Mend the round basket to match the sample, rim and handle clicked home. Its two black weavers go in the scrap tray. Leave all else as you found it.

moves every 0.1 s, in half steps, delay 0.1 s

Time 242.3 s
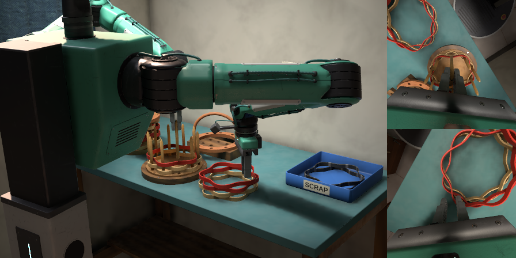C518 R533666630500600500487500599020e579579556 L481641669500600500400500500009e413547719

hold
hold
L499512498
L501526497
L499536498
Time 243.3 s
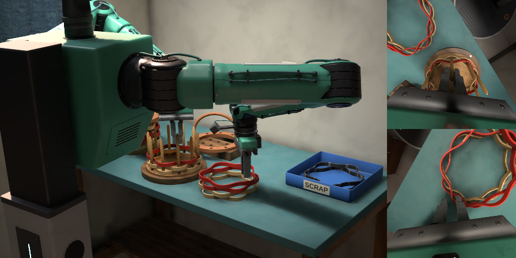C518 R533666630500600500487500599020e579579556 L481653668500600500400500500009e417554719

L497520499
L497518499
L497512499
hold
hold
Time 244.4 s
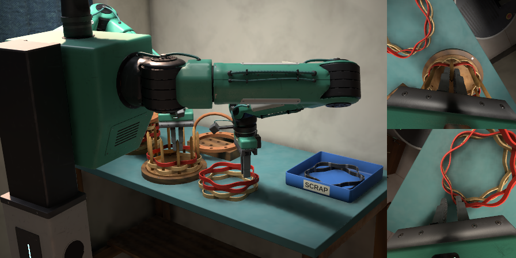C518 R533666630500600500487500599020e579579556 L481659668500600500400500499010e419558719

L498508501
L498500501
L498492501
L498486501
R497496499 L497486499
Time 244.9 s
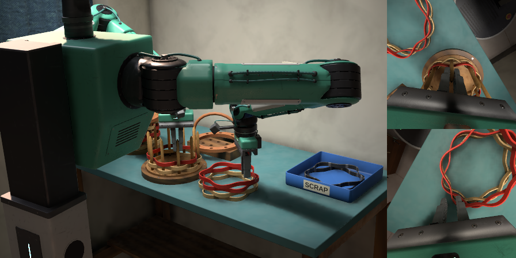C518 R533666630500600500487500599020e579579556 L481659668500600499400500500009e418558719

hold
hold
hold
R497508499 L499500498
R496516500500502500500 L499504498500500500515
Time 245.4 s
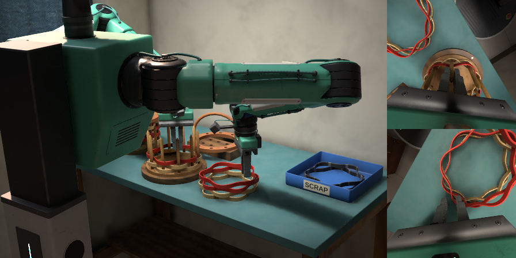C518 R533667630500600500487500599020e579579556 L481658668500600500400500499009e418558719

R496522500
R497522499 L497500499
R497522499
R497518499
hold
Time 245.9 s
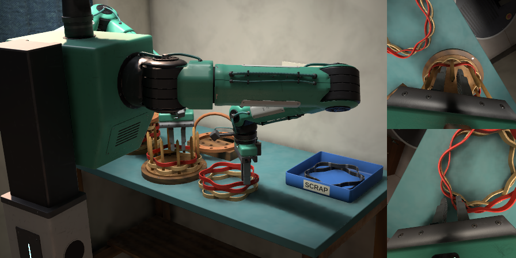C518 R533672630500600500488500599020e579582558 L481659668500600500400500499024e418558719

R497502499500500500480 L497494499
L497470499
L496444500e488462496
L496426502
L495418504
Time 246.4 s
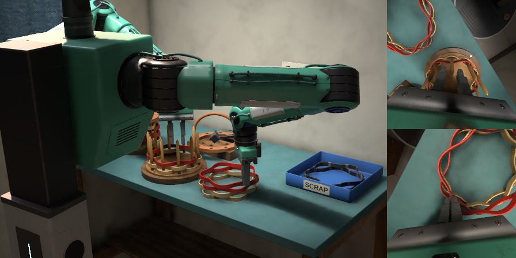C518 R533673630500600500488500599003e579582558 L481651668500600500400500500024e417554719

L488416524
R498492501 L482416546
R496470502499504498500 L476426566
R493444503499508498500e502472499 L471436581e421476513
R486422508500514500500e501464502 L471440586502502499500e422480511
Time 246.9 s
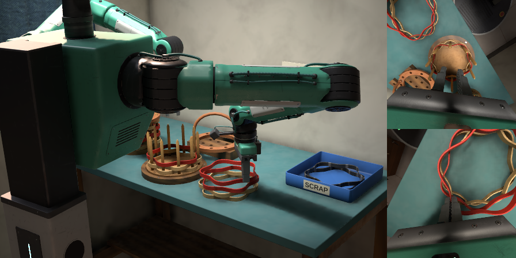C518 R532669630500600500490500599003e579581558 L477629680500600499400500499024e403543721

R478410514500520500500e500464511 L471442586e428488508
R465410521500522500500e500466526 L471442586e431490505
R453414528500524500500e498466546 L470440588e436492503
R439430536500524500500 L469440587e442492500
R428450545500524500500 L471442586e450494499
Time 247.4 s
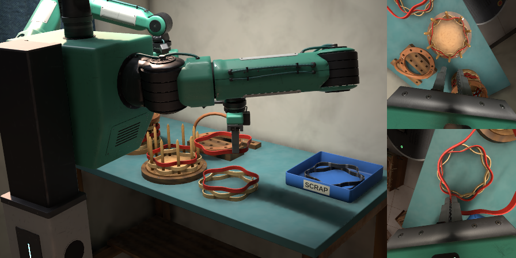C518 R524647636500600500509500600003e579572562 L470613703500600500400500500024e382539723

R419474549500524500500 L471442586500502500500e455494497
R414490553500524500500 L471440586
R411498552500524500500 L471440586
R413500551500522500500 L472440583
R413500551503522501500e455500605 L472440583
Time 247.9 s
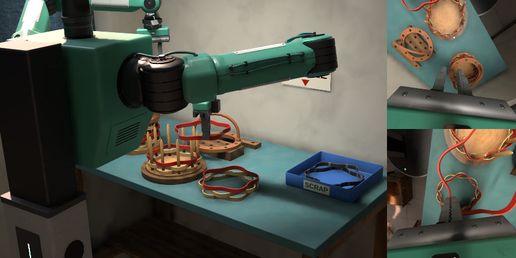C518 R502642649501600499531501595003e574569590 L462598727501600499400501501024e369537722

R414498553503522501500 L473440585
R416498552502522499500 L473442585
R419502549500522500500 L473444581502502499500
R429504543501520502500 L477448570e508488494
R444506532503514501500 L484458554
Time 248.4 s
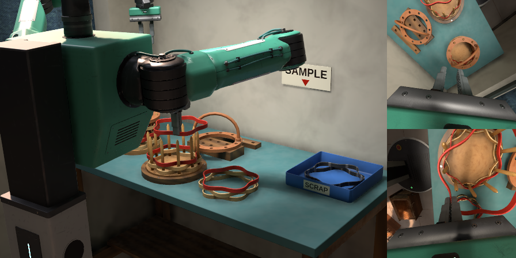C518 R479642664501600499550501586003e560570617 L454583750501600499400501502024e365536721

R469504515502508499500 L492474527
hold
hold
hold
hold
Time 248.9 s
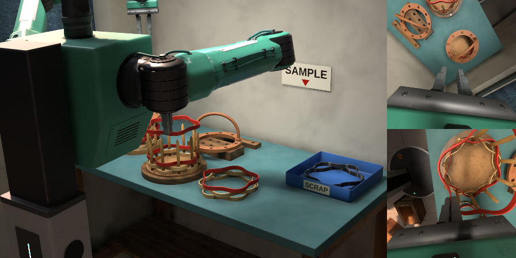C518 R473643667501600500555500584003e554571625 L452578756501600500400501502024e366535721

hold
R500500496 L502498495
R504500494
L504498494
L502498495
hold
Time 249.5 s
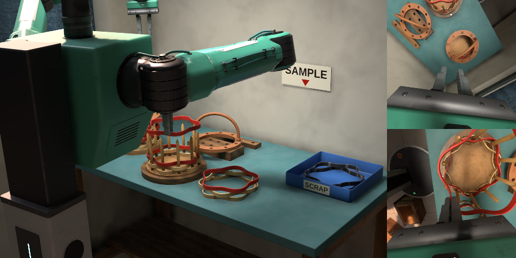C518 R474644667501600499555500584003e554571624 L452579756501600500400501502024e366535721

hold
R497510499501498502500
R497524499501496502500
R499534498
R500538496e496518506
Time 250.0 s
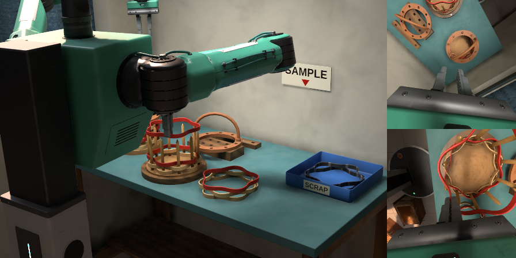C518 R473646667500600500553500585003e554573624 L452579756501600500400501502024e366535721

R500548496
R499556498
R501558497
R501552497
R500540496
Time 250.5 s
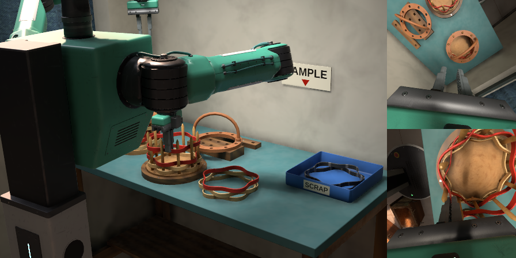C518 R473660667500600499553500585003e553581626 L452579756501600500400501502024e366535721

R500528496
R498514496
hold
R501498497
hold
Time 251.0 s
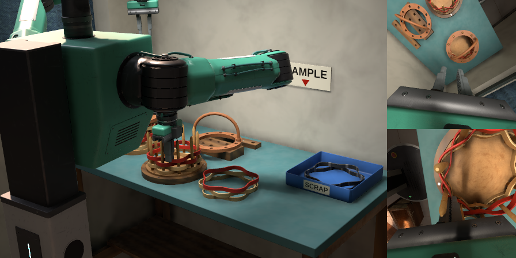C518 R473667667500600500553500585003e552585626 L452579756501600500400501502024e366535721

R501498497499500498512
hold
hold
hold
R499494498
R499470498
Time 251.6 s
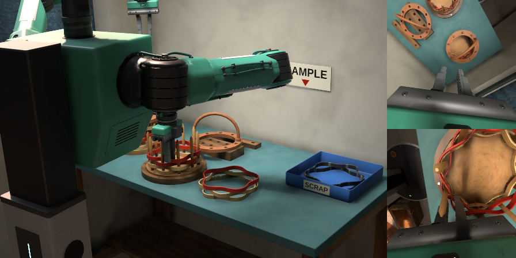C518 R473667667501600499553500585015e552585626 L452579756501600500400501502024e366535721

R501440497
R501422497
R501416497
R505414496e511446489
R511418489501498502500
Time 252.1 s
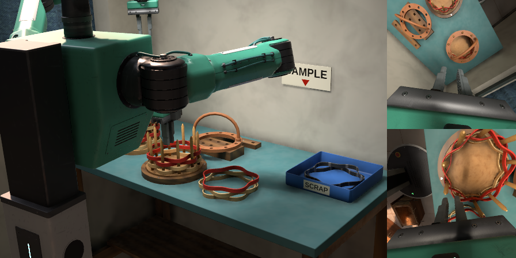C518 R473649667501600500553500585015e553576625 L452579756501600500400501502024e366535721

R537454465
R564496441500498500500
R578528428500498500500
R577544429500498500506
R573552431e547526411
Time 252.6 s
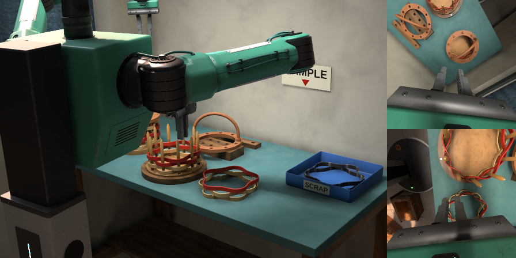C518 R489646653500600500552500586020e567572606 L453578755501600500400501502024e367535721

R572554433500498500500e543522406
R572556433e539524401 Le507498501
R572556433500498500500e530526401
R572554433500496500500e526524396
R569552437e520516398
